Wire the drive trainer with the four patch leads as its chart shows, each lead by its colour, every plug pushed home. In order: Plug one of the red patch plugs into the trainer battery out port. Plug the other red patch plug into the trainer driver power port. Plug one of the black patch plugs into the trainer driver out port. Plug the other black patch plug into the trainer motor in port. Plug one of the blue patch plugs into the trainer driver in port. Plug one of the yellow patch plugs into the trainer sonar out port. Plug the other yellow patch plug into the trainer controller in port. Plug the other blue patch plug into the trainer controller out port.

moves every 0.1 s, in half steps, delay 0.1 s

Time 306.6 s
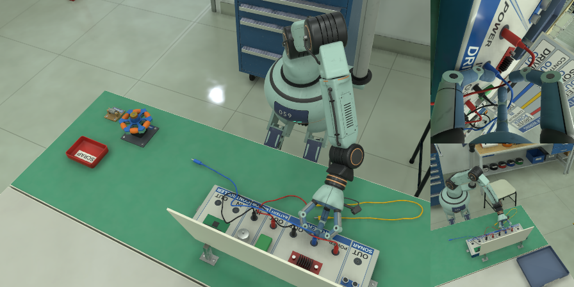C548 R545772404459551424476414455027t500478633i518510633m482511632e557672504

R510488520i499500500m501499500
R512486524
R516482530
R516480530
R510486518
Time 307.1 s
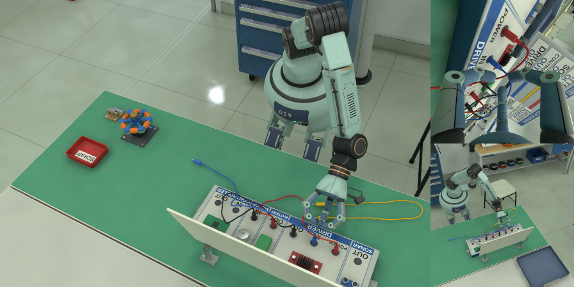C548 R548768411459551424476414455025t500479633i517510633m483510632e558667508

hold
hold
R506510510502498500500
R512520520504494500500
R512522520510480498500
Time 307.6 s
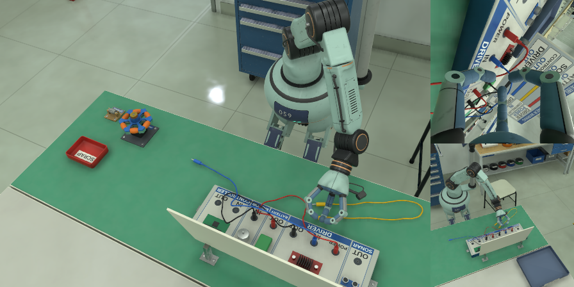C548 R550768414460552424477414454024t500479633i517510633m483510632e558665509

R510518516518466498500
R506514516522458500500
R506512514526452500500
R508512512528448504500
R506512512528448508500
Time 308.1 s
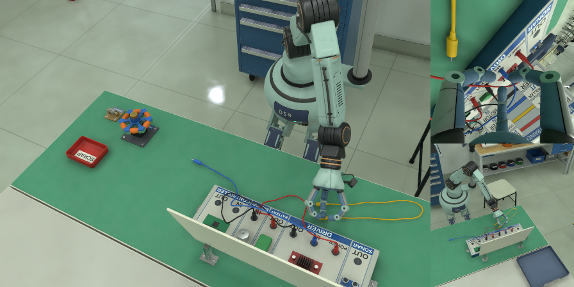C548 R553773418487566426498425434024t500479633i517510633m483510632e552661513

R504512512530450512500
R506510510528452516500
R506510510528450518500
R506510510526448516500
R506510508526448516500
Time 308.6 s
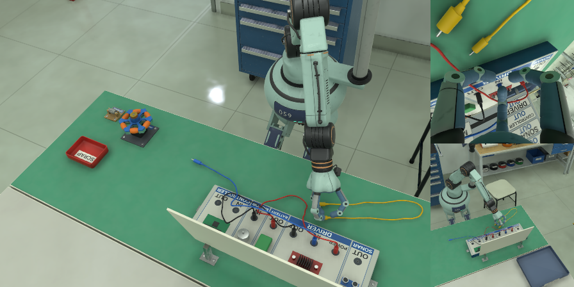C548 R555776423507583445542447426024t500479633i517510633m483510632e547660515

R508510508526448516500
R508512510528446520500
R508512508528448524500
R508510508528450528500
R508510508528452532500
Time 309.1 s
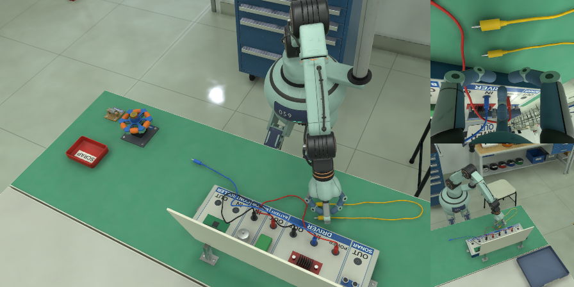C548 R556780426510596473582477448024t500479633i517510633m483510632e546664511

R508510508526456536500
R508510508526458538500
R510512510526460538500
R510512510524464538500
R510514512518474530500
